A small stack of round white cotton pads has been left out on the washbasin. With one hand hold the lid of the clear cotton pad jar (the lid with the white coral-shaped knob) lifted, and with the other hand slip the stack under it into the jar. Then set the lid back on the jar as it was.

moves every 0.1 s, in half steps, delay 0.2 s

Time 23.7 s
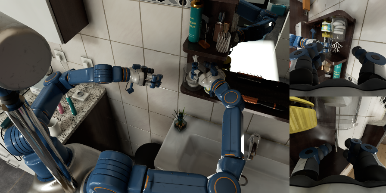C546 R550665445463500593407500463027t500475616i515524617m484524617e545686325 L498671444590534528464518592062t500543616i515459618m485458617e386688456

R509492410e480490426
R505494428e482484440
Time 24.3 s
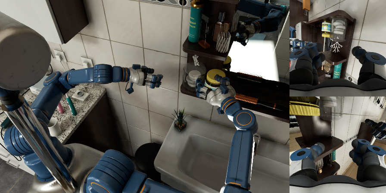C546 R552664420463500593407500463059t500458616i515540618m484540618e540686303 L498671444590534528464518592062t500543616i515459618m485458617e386688456

hold
hold
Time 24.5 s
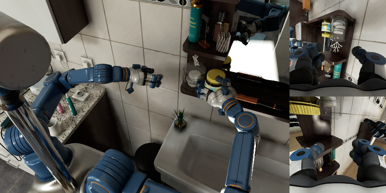C546 R553663419463500593407500463060t500458616i515540618m484540618e540686303 L498671444590534528464518592062t500543616i515459618m485458617e386687456

hold
hold
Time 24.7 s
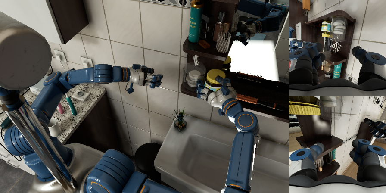C546 R553663419463500593407500463060t500458616i515540618m484540618e540686303 L498671444590534528464518592062t500543616i515459618m485458617e386688456

hold
hold
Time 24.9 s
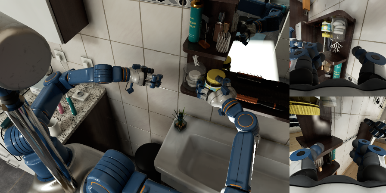C546 R553663419463500593407500463060t500458616i515540617m484541618e540686303 L498671444590534528464518592062t500543616i515459618m485458617e386688456

hold
hold
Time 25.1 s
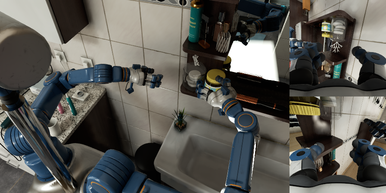C546 R553663419463500593407500463060t500458616i515540617m484541618e540686303 L498671444590534528464518592062t500543616i515459618m485458617e386688456

hold
hold
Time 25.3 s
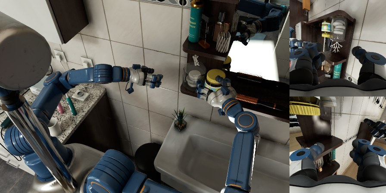C546 R553663419463500593407500463060t500458616i515540617m484541618e540686303 L498671444590534528464518592062t500543616i515459618m485458617e386688456

done
